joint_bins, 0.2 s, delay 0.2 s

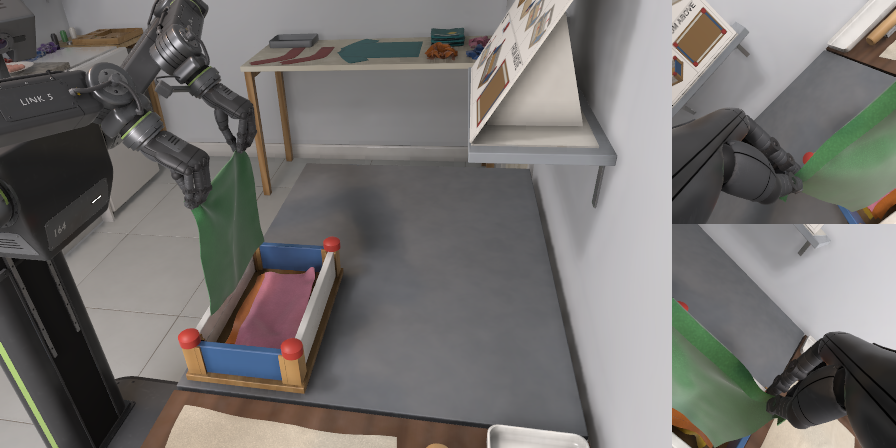R joints 143 40 -114 120 95 -69 73, 454 -106 323, 0 0 -100, 100 9 0, 0, tips 13 33 104, 19 43 106, 2 40 105, -10 38 102, -23 40 92. L joints 144 37 -114 120 95 -70 78, 451 88 327, 0 0 -100, -100 3 0, 0, tips 12 -31 105, 18 -42 105, 2 -42 106, -11 -39 103, -23 -39 92. Torso joints 643. Base. Camera 862 -778 713, -22 82 -52, 97 22 -7

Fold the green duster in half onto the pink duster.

128 128 128 128 128 128 128 0 128 128 128 128 128 128 128 128 128 128 128 128 128 128 128 128 128 128 128 128 128 128 0 128 128 128 128 128 128 128 128 128 128 128 128 128 128 128 128 128 125 128
